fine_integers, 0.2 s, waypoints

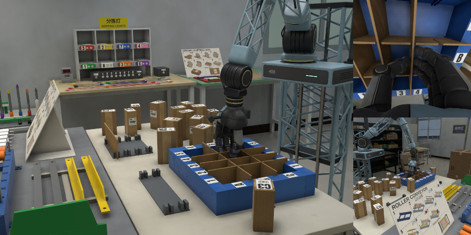R 645 141 95, -3 -9 -100, -30 -95 10, 2, tips 0 -14 176, 30 11 178, 0 11 178, -30 11 178. Camera 1575 1032 548, -59 -77 -25, -79 61 -2
64450,14138,9470,30082,-4665,-172,213,0,-1438,17566,3034,1073,17792,0,1104,17796,-3034,1095,17799

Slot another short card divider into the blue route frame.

64424,14156,9409,30057,-4660,2,863,0,-1885,17565,3034,1581,17795,0,1602,17795,-3034,1593,17798
